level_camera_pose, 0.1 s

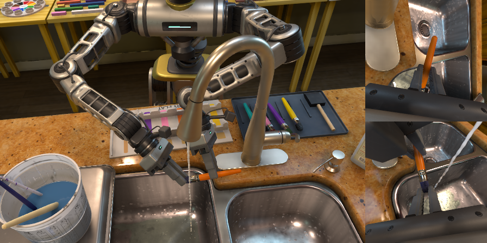R -28 699 475, 68 61 -40, -22 -35 -91, 12. L 58 664 470, 29 78 -56, -26 -50 -83, 16. Base. Camera 1626, -3 71 71, 100 4 0
R493675369568561460478465409012 L514666368529578444474450417016 B500500500

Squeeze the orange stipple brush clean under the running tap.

R494676368569561460478465409000 L514667367527578444474450417000
